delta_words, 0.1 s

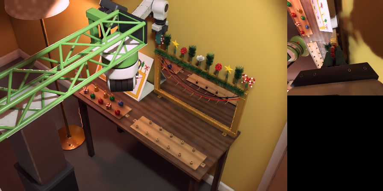R 93 1127 1675, 0 100 0, 66 0 75, 12. Base. Camera 1545, 0 69 73, 100 0 0

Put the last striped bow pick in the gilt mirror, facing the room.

R down 6 close 12 B500500500
